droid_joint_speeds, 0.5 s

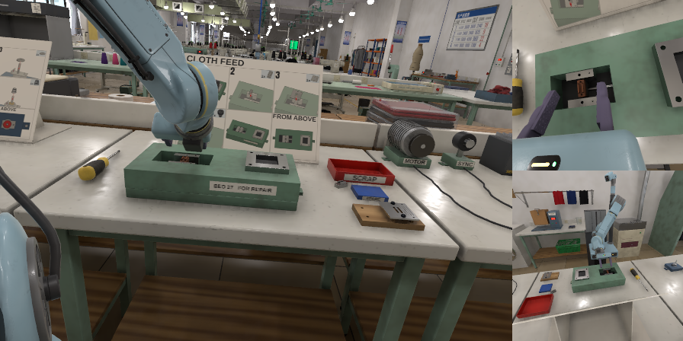R joints -35 37 -58 131 118 51 41, 573 -57 103, 77 1 -64, 2 -100 0, 60. Torso joints 436. Base. Camera -56 -173 298, 93 -1 -36, 3 -100 8

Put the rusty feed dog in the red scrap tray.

[-0.12, 0.04, -0.01, 0.00, 0.10, -0.05, 0.05, 0.16, 0.000, 0.000, 0.000, 0.000]
